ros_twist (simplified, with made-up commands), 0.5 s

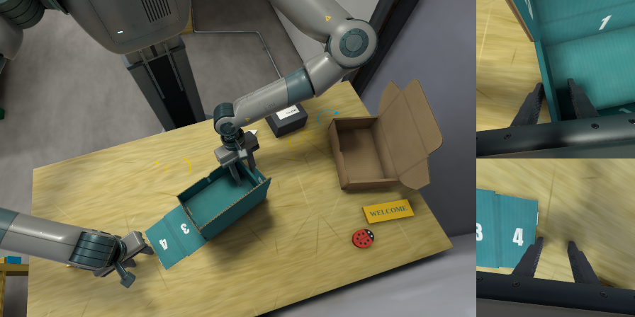R 572 -316 14, 0 0 -100, 14 -99 0, 50. L 497 91 18, 36 2 -93, 8 -100 1, 49. Base. Camera 769 -34 836, -39 15 -91, 45 89 -5

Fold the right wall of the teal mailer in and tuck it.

right_twist: {linear: {x: 0.000, y: 0.023, z: 0.032}, angular: {x: 0.00, y: -0.01, z: 0.02}}
right_gripper: {position: 0.050}
left_twist: {linear: {x: 0.000, y: 0.000, z: 0.000}, angular: {x: 0.00, y: 0.00, z: 0.00}}
left_gripper: {position: 0.050}
cmd_vel: {linear: {x: 0.000, y: 0.000}, angular: {z: -0.002}}
